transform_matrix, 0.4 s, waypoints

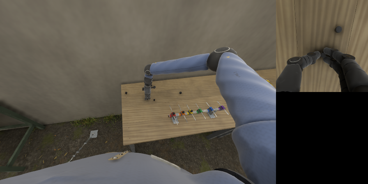R 746 14 22, 0 0 -100, -95 -30 0, 8, tips 0 -17 177, 15 14 178, -15 15 178. Base. Camera 135 8 833, 63 10 -77, 16 -99 0
matrix: 0.297 -0.955 0.003 0.746 -0.955 -0.297 0.001 0.014 0.000 -0.004 -1.000 0.022; gripper: 0.008; thumb: 0.000 -0.017 0.177; index: 0.015 0.014 0.178; middle: -0.015 0.015 0.178
base: 0.000 0.000 0.000

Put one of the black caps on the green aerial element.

matrix: 0.297 -0.955 0.003 0.746 -0.955 -0.297 0.000 0.011 0.001 -0.003 -1.000 0.045; gripper: 0.000; thumb: 0.000 -0.009 0.174; index: 0.015 0.010 0.176; middle: -0.015 0.008 0.176
